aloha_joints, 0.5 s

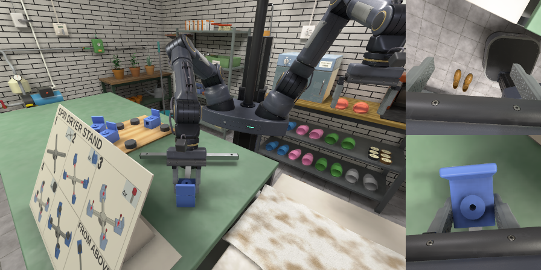R joints -6 66 14 61 -42 42 11, 685 -36 851, 35 15 -92, 40 -92 0, 52. L joints 0 1 -16 99 -20 75 -13, 361 384 1067, 0 0 -100, 0 -100 0, 110. Torso joints 504. Base. Camera 1032 156 1250, -81 -34 -48, -39 92 2
[0.008, 0.013, -0.287, 1.729, -0.343, 1.310, -0.221, 1.00, -0.105, 1.148, 0.247, 1.065, -0.726, 0.729, 0.198, 0.47, 0.504, 0.000, 0.000, 0.000]

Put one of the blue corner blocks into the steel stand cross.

[0.008, 0.010, -0.286, 1.730, -0.343, 1.311, -0.220, 1.00, -0.089, 1.117, 0.262, 1.126, -0.756, 0.715, 0.229, 0.38, 0.503, 0.000, 0.000, 0.000]
